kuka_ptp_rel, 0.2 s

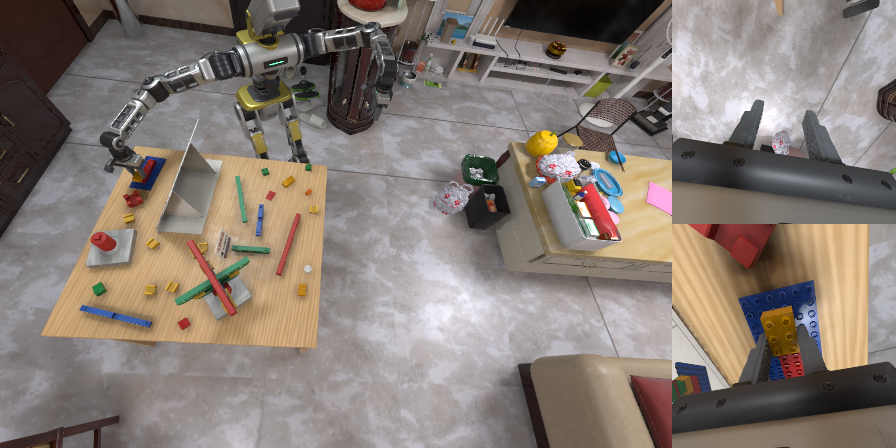R joints 129 115 -127 58 -103 82 -12, 138 -730 51, 0 0 -100, -62 -78 0, 31. L joints 121 40 -113 72 113 -95 89, 520 280 328, 0 0 -100, -87 50 0, 47. Torso joints 372. Base. Camera 1235 -517 1174, -34 34 -88, 54 83 12

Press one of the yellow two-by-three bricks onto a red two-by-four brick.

R: PTP_REL {A1 0.00, A2 0.11, A3 -0.11, A4 0.13, A5 -0.01, A6 -0.12, A7 0.07}
R: GRIP(0.0)
